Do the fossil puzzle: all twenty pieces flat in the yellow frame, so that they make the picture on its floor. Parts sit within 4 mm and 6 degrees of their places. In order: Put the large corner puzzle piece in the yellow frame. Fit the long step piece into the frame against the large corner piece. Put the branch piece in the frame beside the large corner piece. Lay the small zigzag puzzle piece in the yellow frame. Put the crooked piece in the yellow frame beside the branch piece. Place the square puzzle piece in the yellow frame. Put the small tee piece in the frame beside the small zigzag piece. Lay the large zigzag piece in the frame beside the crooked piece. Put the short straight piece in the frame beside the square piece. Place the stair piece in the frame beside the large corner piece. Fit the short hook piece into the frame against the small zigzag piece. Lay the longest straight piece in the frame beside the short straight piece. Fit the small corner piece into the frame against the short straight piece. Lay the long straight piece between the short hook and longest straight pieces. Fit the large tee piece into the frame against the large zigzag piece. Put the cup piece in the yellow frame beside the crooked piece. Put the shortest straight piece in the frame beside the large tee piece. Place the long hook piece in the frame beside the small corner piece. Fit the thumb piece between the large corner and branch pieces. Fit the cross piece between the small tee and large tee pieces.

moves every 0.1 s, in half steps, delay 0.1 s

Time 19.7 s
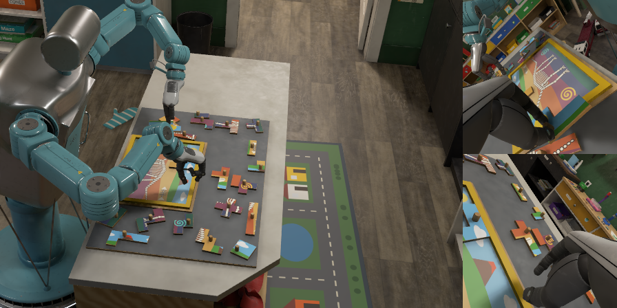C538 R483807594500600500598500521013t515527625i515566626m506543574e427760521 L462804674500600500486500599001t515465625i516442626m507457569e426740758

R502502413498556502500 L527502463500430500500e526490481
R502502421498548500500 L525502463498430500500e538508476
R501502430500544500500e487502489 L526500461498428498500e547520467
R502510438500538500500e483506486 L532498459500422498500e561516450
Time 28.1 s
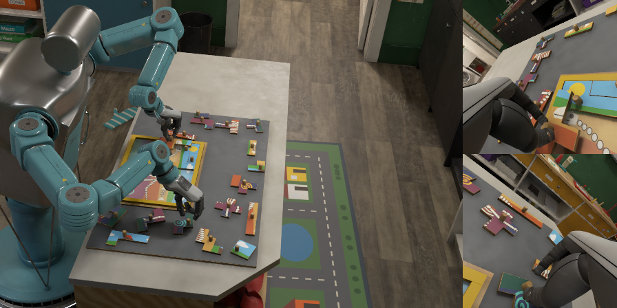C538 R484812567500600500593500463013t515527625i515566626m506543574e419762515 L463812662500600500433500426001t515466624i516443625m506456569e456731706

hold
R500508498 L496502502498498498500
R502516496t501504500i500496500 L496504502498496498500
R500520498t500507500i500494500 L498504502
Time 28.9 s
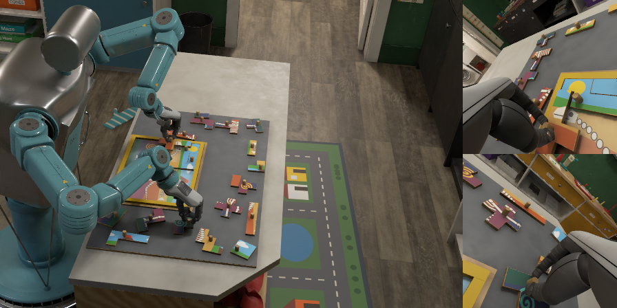C538 R484816567500600500593500464001t515534625i516558626m506543574e419764515 L462814662501600499434500425001t515466624i516443625m506456569e457732706

R500502500t500504498i500496498 L500508500
Rt501504498i501495497m500500498 L500506502
Rm500500497 L502504502
Rm500500497 L500502502i500503499m500500499
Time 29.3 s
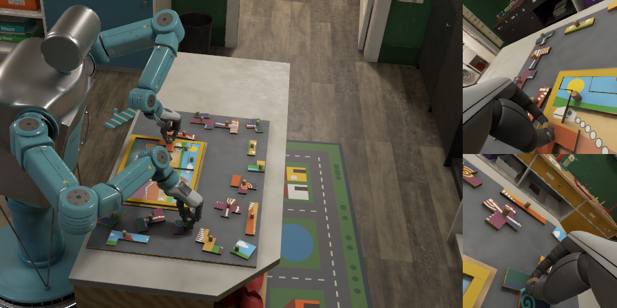C538 R484816567500600500593500463001t515535625i516558625m506543572e419764515 L462815663501600499434500425001t515466624i516443625m506456569e457733706

Rm500500497 L500502502
hold
hold
R500480500 L500502500t500497499i500502499
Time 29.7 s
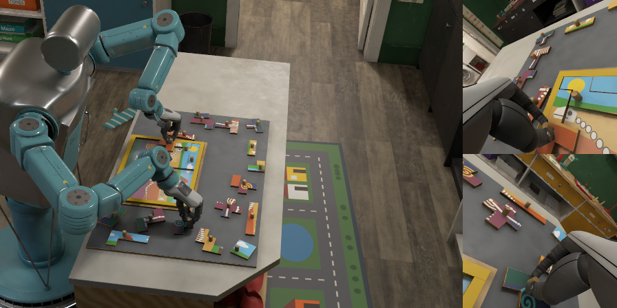C538 R484816567500600500593500463001t515535624i516558625m506543570e419764515 L462815663501600499434500425001t515466624i516443625m506456569e457733706

R498458500500498500500 Lt500499500i500501500
R489444507500482500500m500501499 Lt500501500i500499500
R475444516500462500500 L500496500t500501500i500499500
R462460526500440500500 L500480500t500502500i500498500
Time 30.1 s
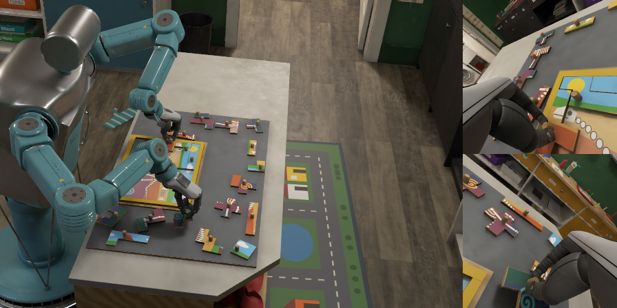C538 R481806568500600500597500476001t515535625i516558625m506544569e416760513 L462815663501600499434500425003t515467624i516442625m506456569e457733706

R453484531500422500500 L504462498500502500500t500503500i499497500
R447496533502414500500e445492471 L523458484500508500500t500506500i499493500m500500501
R445500536502414500500 L545466463500518500500t500504500i499493500m500500502
R445500536500414502500 L573482443500530500500
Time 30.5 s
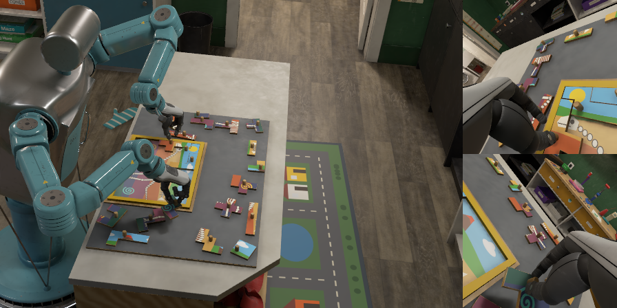C538 R470804575500600500594500535001t515535625i516558625m506544569e405758507 L467808659500600499429500429011t515472624i515436625m506456570e455730707

R445500536500412502500 L593494427500538500500t500501500m500500502e505502465
R447502535502412502500 L603500422500540500500m500500502
R447502535502412502500 L603500420500542498500m500500502
R447502537502412502500 L605502419500542498500m500500502
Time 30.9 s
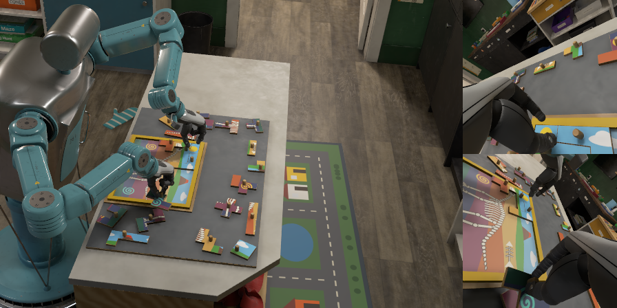C538 R459804583500600500555500584001t515535625i516558625m506544569e402758506 L487807643499600500412499452013t515473624i515434625m506456572e457732699

R447502537500412500500 L604500417500542498500m500500502e509526451
R445500536500412500500 L602500418500542498500e507528447
R445500536500412502500e549504523 L601500422500542498500e506536443
R445500536500412502500 L591500429498538498500e502538443
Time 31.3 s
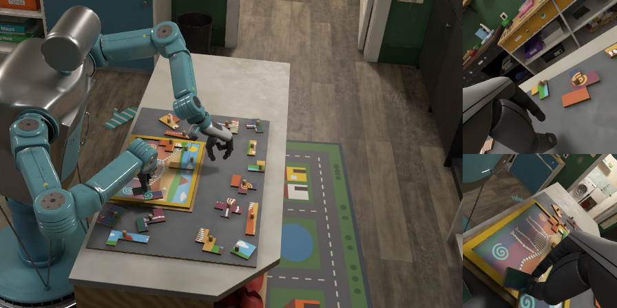C538 R447804590500600500493500600001t515535625i516558625m506544569e410760509 L509807626499600501402499480013t515473624i515434625m506457574e459738687

R445500536500412500500 L580502436498532498500e501550446
R447500535500414500500 L565510447498526498500e501562452
R451502533500418500500 L550520461498520498500e500564460
R455502531500426502500 L530526479500512498500e497550474
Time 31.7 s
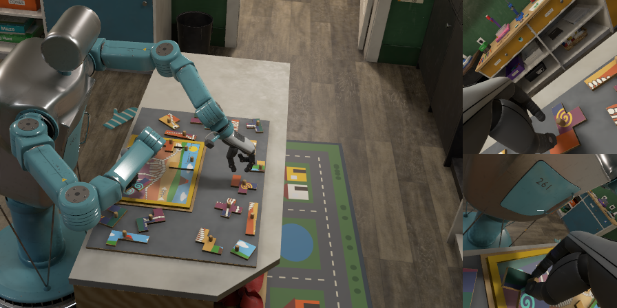C538 R436804598500600500436500577001t515535625i516558625m506544569e423761518 L523808615499600500400499499013t515473624i515434625m506457574e459750676

R460508526500436502500 L511528491e499534490
R470522519500452500500 L502518498
R481534512500470500500
R490534505
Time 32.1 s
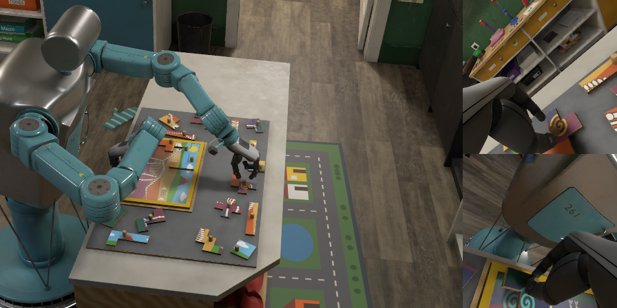C538 R430808602500600500412500548001t515535625i516558625m506544569e431765527 L525812614500600500400500502013t515473624i515434625m506457574e459754675

R498528502
R500516500500500500500
R500506500
hold
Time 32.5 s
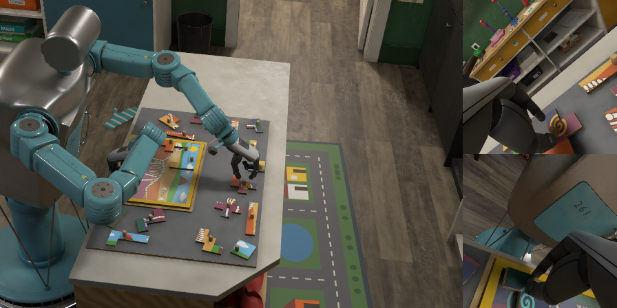C538 R429812602500600500412500547001t515535625i516558625m506544569e431767527 L525812614500600500400500502013t515473624i515434625m506457574e459754675

hold
R500502498502500496500 L502508500
R498506496505500491500 L502516500t500497500i500502500
R498508496 L502520500t500495500i500505500e500522500
R498508498 L502518500e498524502
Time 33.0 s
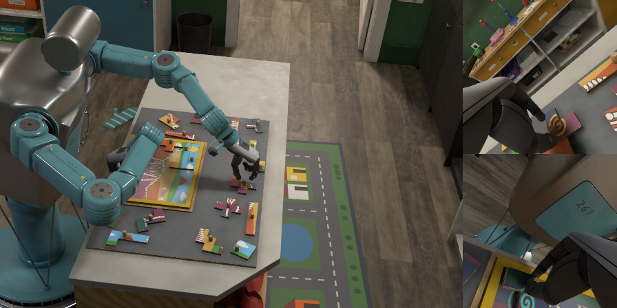C538 R429813602503600502412502547001t515535625i516558625m506544569e430767525 L525814614500600500400500502011t515472624i515434625m506457574e459757675

R500508500 L502514502t500496500i500505500e498518502
R500508500 L500506500t500496500i501505500e498510502
R500506500 Lt500496500i501505500
R500504500 L500502500t500496500i501505500
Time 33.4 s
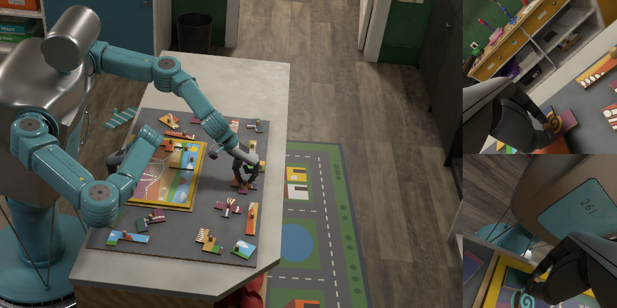C538 R429815602503600502412502547001t515535625i516558625m506544569e430768525 L525816614500600500400500501003t515467624i516441626m506457574e458760675

R498502498 Lt500499500i500501500
R498502498 Lt500497499i500504499m500500499
Li500504498m500500497
Lt501494498i501506498
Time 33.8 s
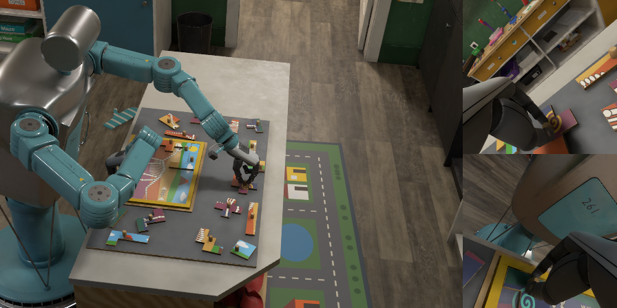C538 R429815602503600503412502547001t515535625i516558625m506544569e429768525 L525816614500600500400500501001t515466625i516442626m506456573e458760675

Lm500500497
Lm500500497
Ri500497500 L500496500t500495499
R500502500t500501500i500499500 L500478500
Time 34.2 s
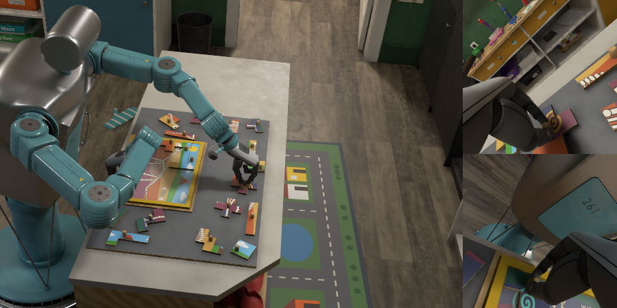C538 R429815602503600502412502547001t515535625i516558625m506544569e429768525 L525816614500600500400500501001t515465624i516442625m507456570e458759675

Rt500499500i500500499 L498458502500504500500e503492514
R500500500t500498500i500501499 L483446508500520500500
R500496500t500498500i500502500 L466446519500540500500
R500478500t500497500i500503500 L447462531500562500500
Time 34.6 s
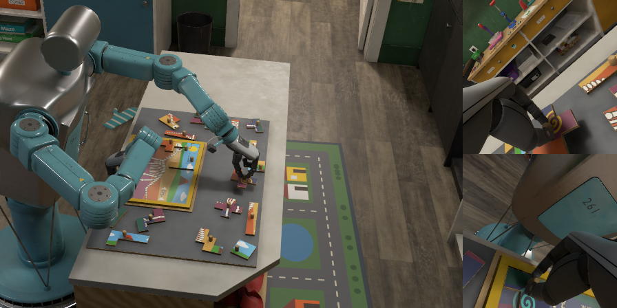C538 R429815602503600503412502547004t515533625i516559625m506544569e429768525 L523808615500600500401500512001t515465625i516443625m507456569e461756684

R504460498500504500500t500495500i499506500m500500501 L431484539500578502500
R525460484500520502500t500495500i499506500m500500502 L424498542500586502500e498506619
R551470467500540502500i499505500 L422500542500588502500e488508606
R579484448502562502500m500500502 L422500542500588502500e485514590
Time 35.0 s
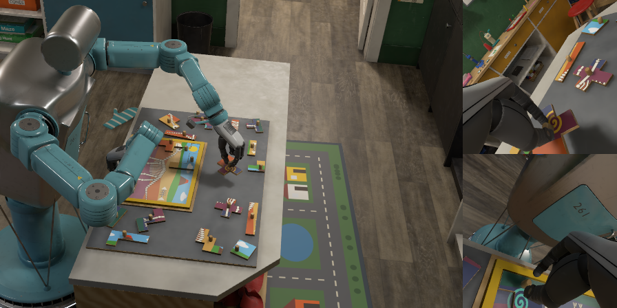C538 R432808599503600502417501556011t515528625i515565625m507544570e426764521 L508804623501600501422500563001t515465625i516443625m507456569e460757708

R600494436502578502500m500500502 L422500542498590502500e483520574
R610500429502586504500m500500502 L422504542500590502500
R611500427500588502500m500500502e455490468 L424502542500588502500
R609500427500588502500e466488477 L422502540500588504500
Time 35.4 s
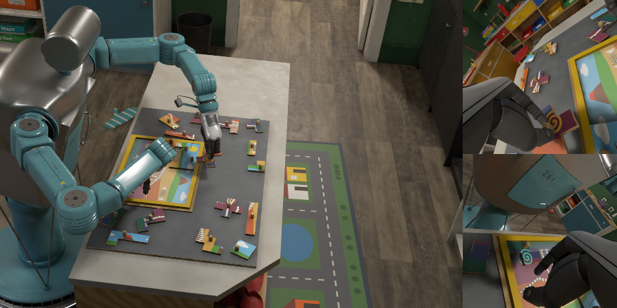C538 R453807586502600503460498592013t515527625i515566625m507544572e415763512 L492804632501600500475500597001t515465625i516443625m507456569e457761722

R610500429500588502500e474490484 L422500540500590504500
R612502429500588502500m500499501e485494491 L424500542500590502500
R612500429498588500500e496492496 L424500542500590502500
R612500429498588500500e504492502 L422502542500590502500
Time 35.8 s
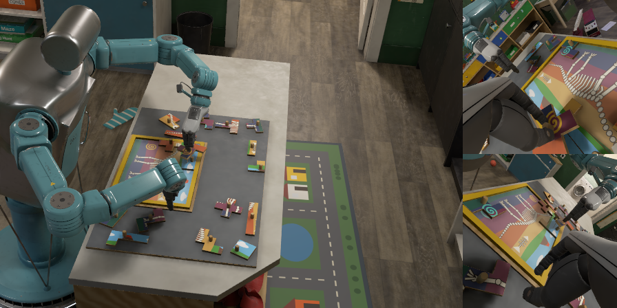C538 R476807570501600502524498597013t515527625i515566625m507544574e412761510 L476804641501600500539500592001t515465625i516443625m507456569e455764724

R612500429500588500500e513492507 L422502540502590502500
R610500431500586500500e523490514 L424500540502588502500
R608500433498584500500e534488521 L425502539502586504500e505496487
R599502440498578500500e539488526 L431504537502578504500e505496487
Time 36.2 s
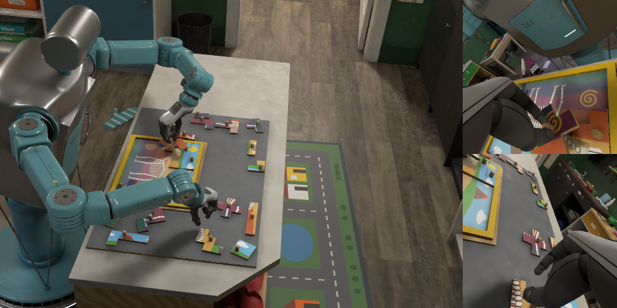C538 R499807555500600501577499564013t515527625i515566625m507543574e417759513 L460804649501600499586499551001t515465625i516443625m507456569e456765723

R585502447498568498500 L441508532502568502500t502495499i500504499m500500499e505502487
R570510459498556498500 L456522522500548502500e501512490
R555518470498542500500 L473534513500530502500
R531524485498524500500 L486536505500514502500
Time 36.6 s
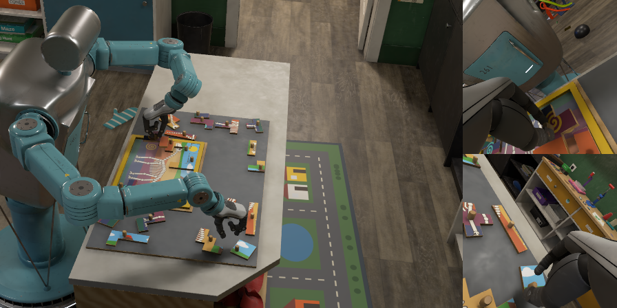C538 R516808544500600501597500522013t515527625i515566625m507543574e424758519 L449807655500600499599500510001t516465625i516442626m507456568e456767721

R512526495 L496530502
R502516500 L500516500502500500500
R500506502498500498500
hold
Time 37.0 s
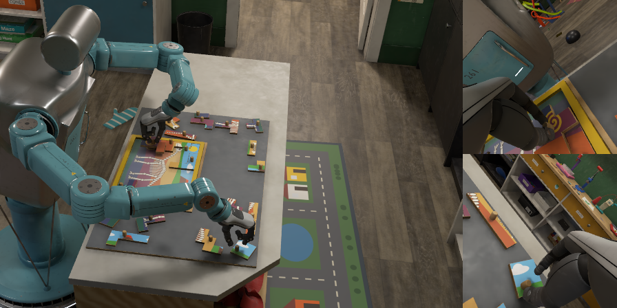C538 R519812542500600500599500515013t515527625i515566625m507543574e425759520 L448812656500600500600500506001t516465625i516442626m507456568e456769721

R500500502 L500500500
R500500502 L500500500500502500500
R502506502 L498500500498506500500
R502512502t500504500i500498500 L498500498498510502500
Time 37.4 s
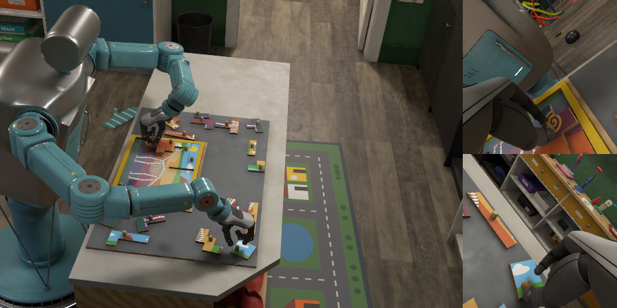C538 R519812542500600500599500515013t515527625i515566625m507543574e425760520 L448812656500600500600500505001t516465625i516442626m507456568e456769721

R502518502t500506500i500496500 L498502498498508502500
R502518502i500496500 L500504498
R500512500t500505500i500496500 L500506500t500495499i501505499
R500506500t500505500i500496500 L500508500
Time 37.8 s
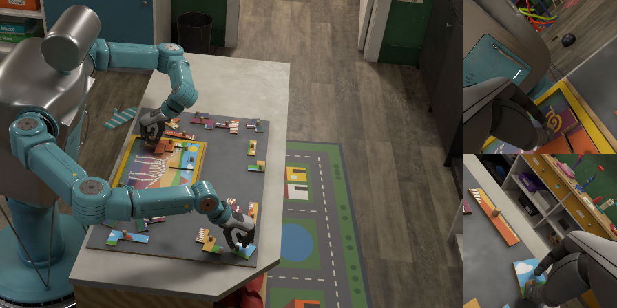C538 R519816543500600500599500515006t515532625i515563625m507543574e426761521 L447813656499600499600501501001t516465625i516442626m507456568e456770720

Rt500505500i500496500 L500508500
Rt500505500i501495500 L500508500
Rt500502499i500499499 L502508502
Rt501504498i501496498m500500499
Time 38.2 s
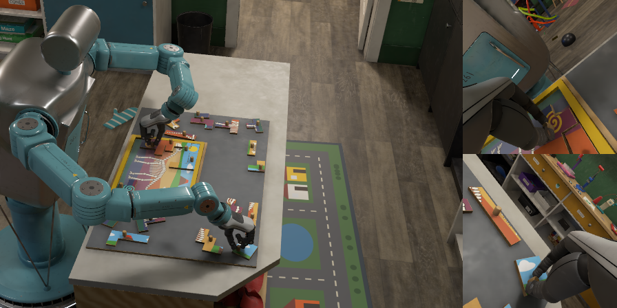C538 R519816543500600500599500515000t515536625i516560626m507543574e426761521 L447815656499600499600501501001t516465625i516442626m507456568e456771720

Rm500500497 L502502502500502500500
Rt500505498i500495499 L502502502
Rt500505499m500500497
hold
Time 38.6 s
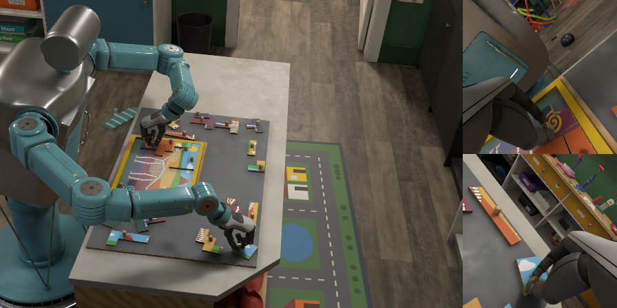C538 R519816543500600500599500515000t515537624i516560625m507543571e426761521 L448815656499600499600501500001t516465625i516442626m507456568e456771720

Rm500500497
hold
R500498500 Lt500497499i501504499
R500482500 Lt500499500i500501500
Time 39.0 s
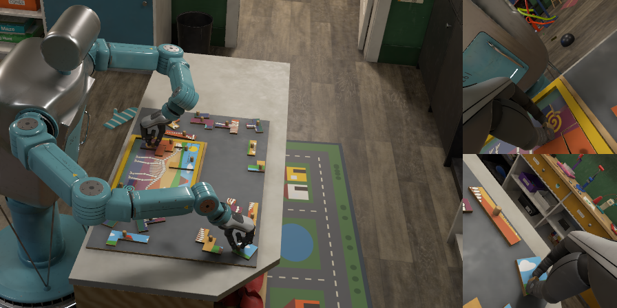C538 R519816543500600500599500515000t515537624i516559625m507543568e426761521 L448815656499600499600501500001t515465625i516442626m507456568e456771720

R496462502500502500500 Lt500501500i500499500
R484446520500512500500 Lt500501500i500499500
R466444542500524500500 L500496500t500502500i500498500
R442460566500538500500 L500478500t500503500i499498500
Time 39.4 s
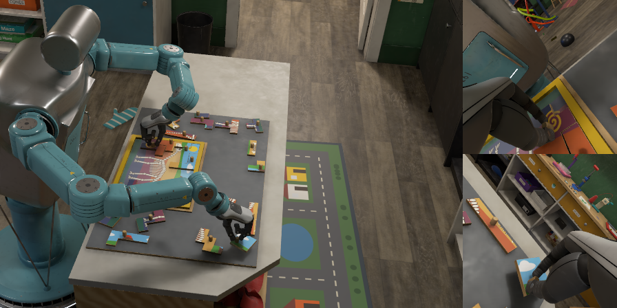C538 R516806547500600500600500507000t515537624i516560625m507543568e424757519 L448815656499600499600501500003t515466625i516440626m507456568e456771720

R424482586500548500500 L502460502500496500500t500506500i499494500m500500501
R417496595500556500500e509482507 L517460508500478500500t500506499i499493499m500500502
R415500599502558502500e529482525 L536470517500458500500e490478539
R415500599502558502500e544486542 L555486525500436500500t500502500m500500502e479482556
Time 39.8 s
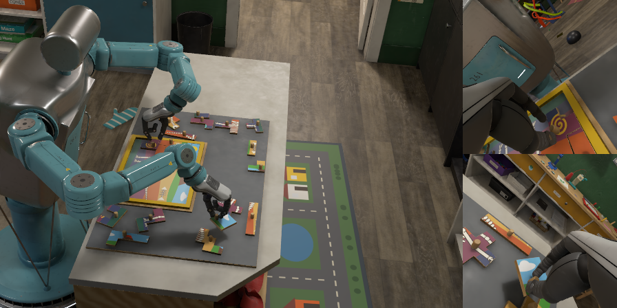C538 R499804566500600500595500469000t515537624i516560625m507543568e425753520 L451807658499600499599501516012t515472624i515434626m507456570e455767724

R415500599500558502500e556490561 L565494530502420500500i500499500m500500502e470490565
R415502599500556502500e566494576 L572500535502414500500m500500502e464496566
R417502597500554502500e565476590 L572500535500412500500m500500502e462496562
R424504586500550502500e556456597 L572500533500412500500i500501500m499500502e461494558
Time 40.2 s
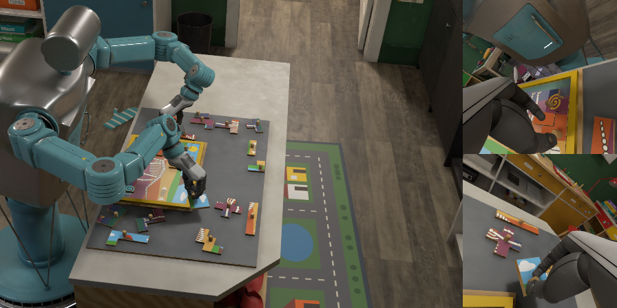C538 R481804586501600501575500434000t515537624i516560625m507543568e437750534 L466807664499600500572501570014t515473625i515433626m507456572e448766738

R435508575498544502500e544448596 L572500533500412500500m499500502e463492550
R453522555500532504500e530462579 L574502535500412500500e464492546
R469534535500522504500e520482556 L572500535500412500500m500500501
R485536515e511496531 L572500533500414500500
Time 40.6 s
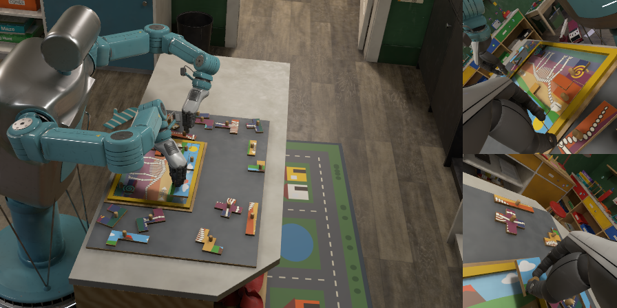C538 R471808598500600500557500418000t515537624i516560625m507543568e444742550 L482807672499600499515501599013t515473625i515433626m506457574e441764747

R495528507e506500516 L572498533502414498500
R498516500e501498506 L572500533502412498500
R500506500500500500500 L571500531500412498500
L571500531500412498500
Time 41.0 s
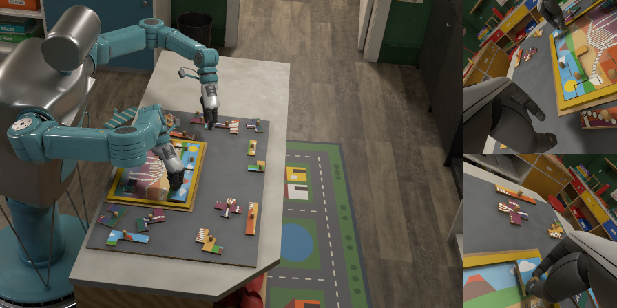C538 R470812599500600500555500417000t515537624i516560625m507543568e444741552 L497807679499600499452500588013t515473625i515433626m506457574e437761751

L572502533500412500500
L572500533502412500500
L571500531502412500500
L573500531502410498500
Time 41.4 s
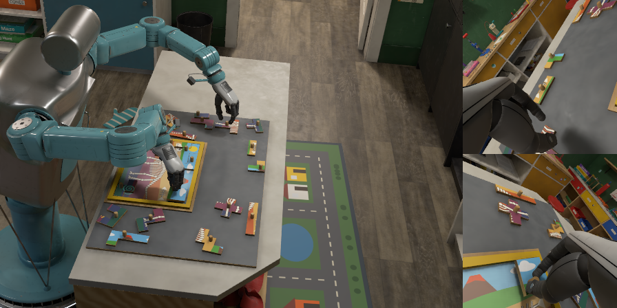C538 R470812599500600500555500417000t515537624i516560625m507543568e444742553 L512807686499600499409499542013t515473625i515433626m506457574e440760749

L573500531502410498500
L571500531502412500500e545492445
L569500531502416500500e548490435
L563500528502422500500e547494429
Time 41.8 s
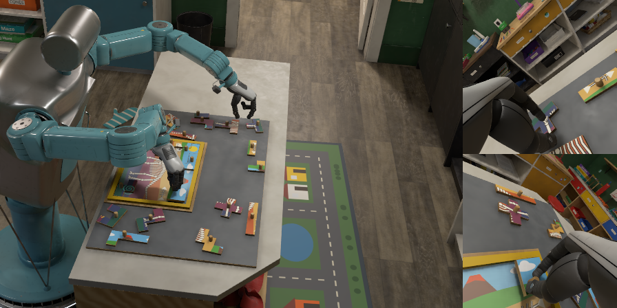C538 R470812599500600500555500417000t515537624i516560625m507543568e444742552 L528807693499600499402499479013t515473625i515433626m506457574e449759738

L554502523502432500500e541498428
L542510518504446500500
L531518513504460500500
L517526506502476500500
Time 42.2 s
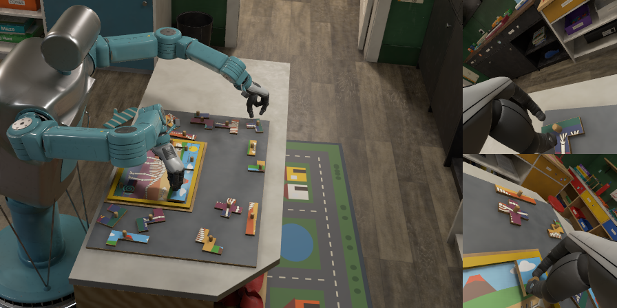C538 R470812599500600500555500417000t515537624i516560625m507543568e444742553 L537809698500600499419500441013t515473625i515433626m506457574e456759725

L506526501
L500516500
hold
hold
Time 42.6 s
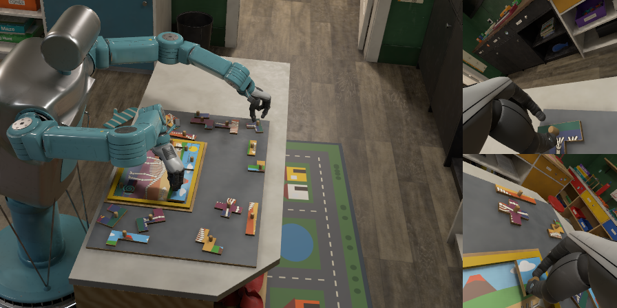C538 R470812599500600500555500417000t515537624i516560625m507543568e444742552 L538812698500600500421500438013t515473625i515433626m506457574e456761723

R500502500498500498500 L500508500
R502504500e501490512 L500514502t500496500i500503500
R502506502498500498500 L500518502t500494500i500505500
R500506500 L500516500t500494500i500506500
R500508500 L500512500t500494500i500506500
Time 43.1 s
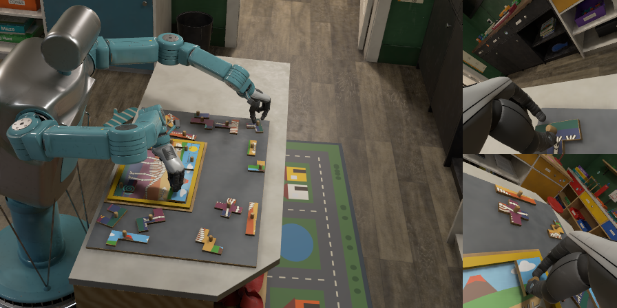C538 R470813599501600498555498417000t515537624i516560625m507543568e445741554 L538815698500600500421500438007t515469625i515436626m506457574e456763723

R500510500 L500508500t500495500i501506500
R502508500 Lt500494500i501506500
R502504498 Lt500498499i500502499
R502502496 Lt500495498i500505498m500500499
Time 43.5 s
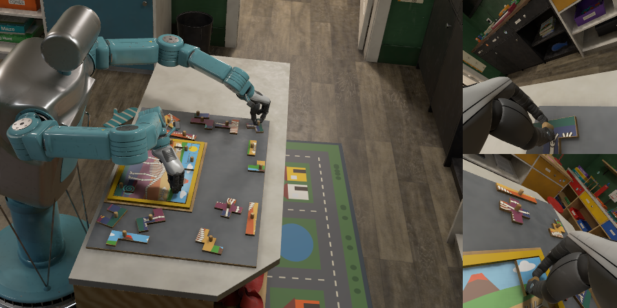C538 R471815599501600498555498417000t515537624i516560625m507543568e445742554 L538816698500600500421500438001t515465625i516441626m506457574e456763723

R502502496 Lm500500497
Lt500493499i501506499
Lm500500497
hold
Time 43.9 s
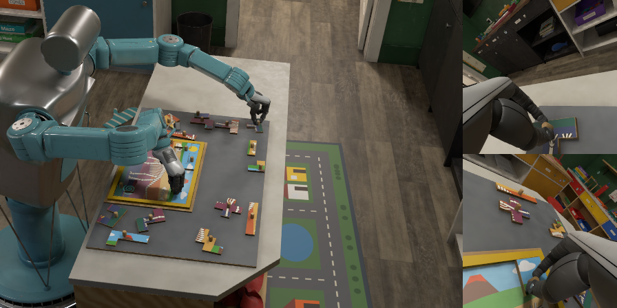C538 R471815598501600498555498417000t515537624i516559625m507543568e445742554 L538816698500600500421500438001t515465625i516442626m506456571e456763723

Lt501494498m500500497
Rt500503499i501496499 L500498500
R500502500t500501500i500499500 L500480500
Rt500499500i500501500 L498458496500504500500
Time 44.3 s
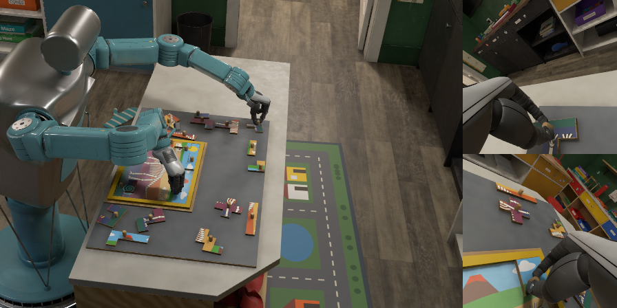C538 R471815598501600498555498417000t515536625i516559625m507543568e445742554 L538815698500600500421500438000t515464625i516442626m506456568e456763723

R500500500t500499500i500502500 L478444482500520500500
R500496500t500498500i500502500 L456446466500538500500e481470548
R500476500t500498500i499503500 L433464448500560500500
R500458500500496500500t500493500i499506500m500500501 L413484434500578502500
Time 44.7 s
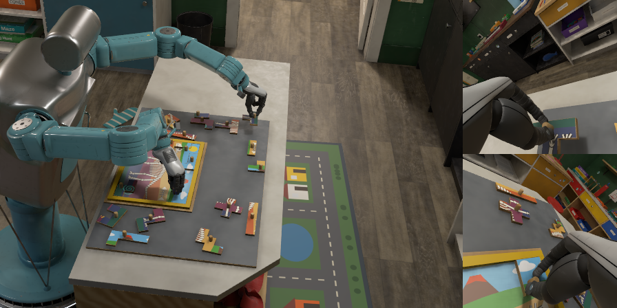C538 R471813598501600498555498417003t515534625i516562626m507543568e445741553 L530805692501600500408500461000t515464625i516442626m506456568e452758732

R497460494500478500500t500493500m500500502 L402496427500586502500
R493472487498456500500i500503500m500500504e474472456 L402500425500588500500e463502554
R488486477498434502500m499500504e463476431 L402502423498588502500e470500539
R485494473500418502500m499500502e449488409 L400502425498588502500e477500528
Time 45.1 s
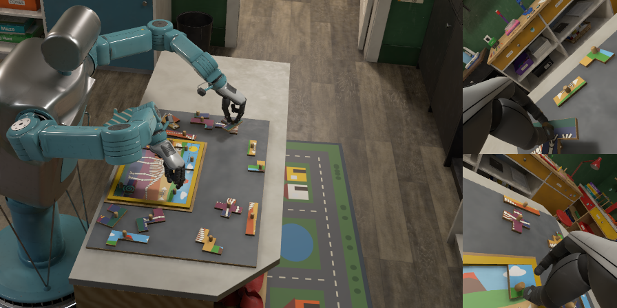C538 R469807596501600498577498437012t515528625i515566626m507543572e439735544 L509804676501600500403500523000t515464625i516442626m506456568e445758743

R485500471500410502500m500500502e436502398 L402502425500588502500
R485500471500410502500e424510397 L402500423500588502500
R485500473500410502500e411514396 L402500423498588502500
R485500471500410502500e407520411 L402500425498588502500
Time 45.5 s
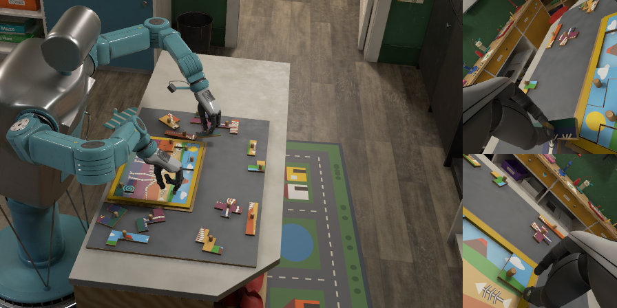C538 R466807590501600499600499497012t515527625i515566626m507543573e424737523 L489804661500600501435500576000t515464625i516442626m506456568e443758745

R485500471500410502500 L404502427498586502500
R485502473500412502500 L408502427500584502500
R488500475500420502500 L415500432500578500500
R490500477500426500500 L420500438498572500500
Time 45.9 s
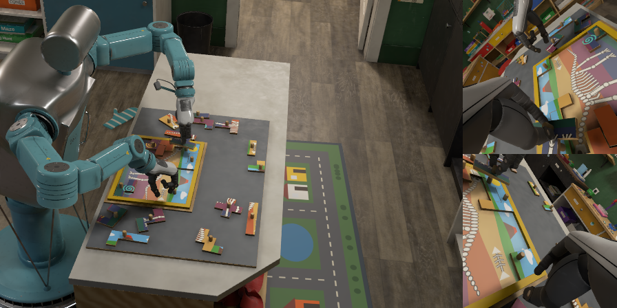C538 R463807584500600499583501556012t515527625i515566626m507543574e407741510 L469804646501600501490499600000t515464625i516442626m506456568e448760738

R492498479500428500500 L424500441498568502500
R490500479500428500500e485534487 L424502441500568502500
R488500479500426500500e497552490 L424500441500570502500
R486502475500420500500 L417500436500574500500
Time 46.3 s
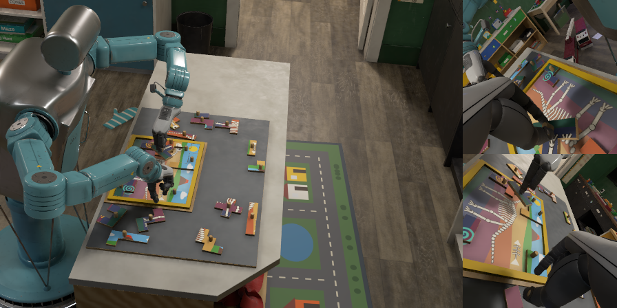C538 R461807579500600499544501590012t515527625i515566626m507543574e403748507 L453804633500600500540500592000t515464625i516442626m506456568e456763724

R485500473500414502500 L413502432500578500500e533508390
R485498473500410502500 L415502436500576500500e525504385
R486500475500410500500 L426504443500568502500e514506392
R488502477500416500500 L446518457500550502500
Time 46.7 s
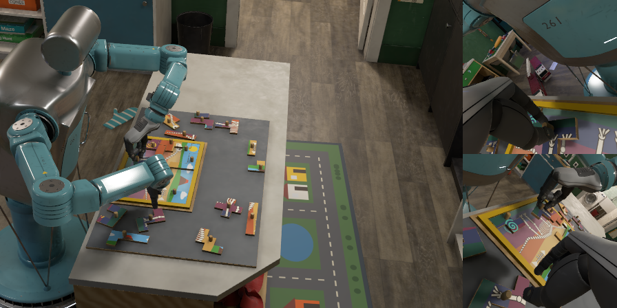C538 R458807574500600500482500598012t515527625i515566626m507543574e409751509 L435805620500600500582500557000t515464625i516442626m506456568e461764701

R488502479500426500500 L465534473500530500500
R490508483500440500500 L483538488498514500500
R493516487500454500500 L494530497
R495524492498472500500 L500516500500500500500
